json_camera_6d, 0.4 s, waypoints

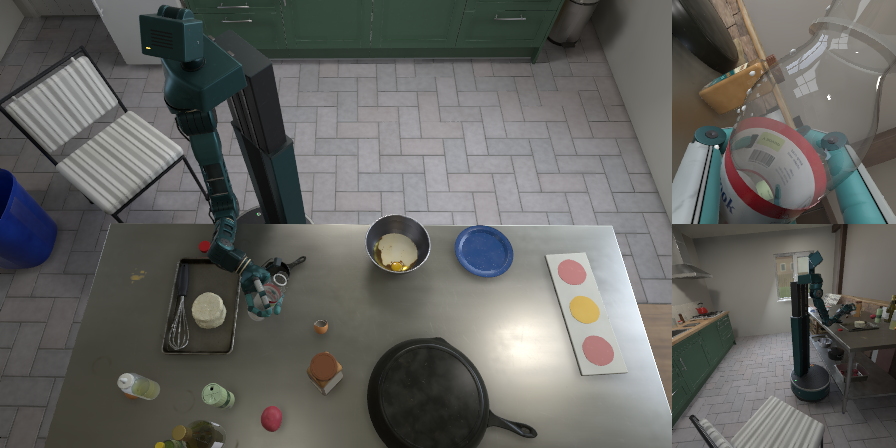R -193 256 1274, 45 76 -47, -75 3 -66, 8, tips 0 -25 148, 5 3 145, -5 3 146. Base. Camera 2306, -2 -48 -88
{"arm": {"position": [-0.193, 0.256, 1.274], "rotation": [0.487, -0.650, -0.584, -0.751, 0.030, -0.660], "gripper": 0.008, "thumb": [0.000, -0.025, 0.148], "index": [0.005, 0.003, 0.145], "middle": [-0.005, 0.003, 0.146]}, "base": [0.000, 0.000, 0.000]}

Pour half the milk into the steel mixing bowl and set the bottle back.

{"arm": {"position": [-0.299, 0.267, 1.263], "rotation": [0.444, -0.593, -0.671, -0.855, -0.058, -0.515], "gripper": 0.016, "thumb": [0.000, 0.000, 0.137], "index": [-0.021, -0.012, 0.123], "middle": [0.021, -0.012, 0.123]}, "base": [0.000, 0.000, 0.000]}
